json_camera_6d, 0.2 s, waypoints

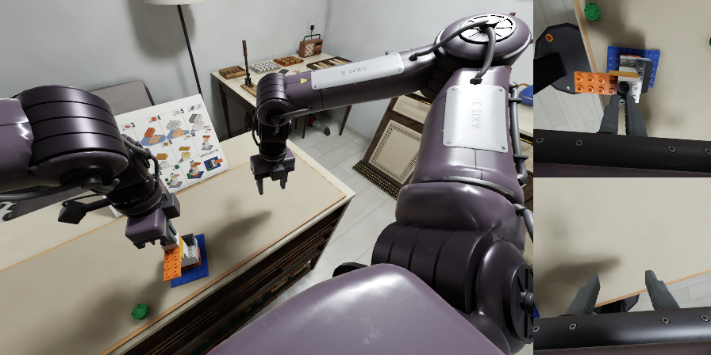R 16 29 590, 0 68 73, 95 -23 22, 59. L -204 123 414, 0 68 73, -32 -70 65, 8. Base. Camera 581, 0 -68 -73
{"right": {"position": [0.016, 0.029, 0.590], "rotation": [-0.320, -0.692, 0.647, 0.948, -0.234, 0.218], "gripper": 0.059}, "left": {"position": [-0.204, 0.123, 0.414], "rotation": [-0.949, 0.231, -0.216, -0.316, -0.696, 0.645], "gripper": 0.008}, "base": [0.000, 0.000, 0.000]}

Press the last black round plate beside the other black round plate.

{"right": {"position": [0.015, 0.029, 0.589], "rotation": [-0.320, -0.693, 0.646, 0.947, -0.235, 0.217], "gripper": 0.059}, "left": {"position": [-0.204, 0.125, 0.412], "rotation": [-0.949, 0.230, -0.217, -0.316, -0.697, 0.644], "gripper": 0.000}, "base": [0.000, 0.000, 0.000]}
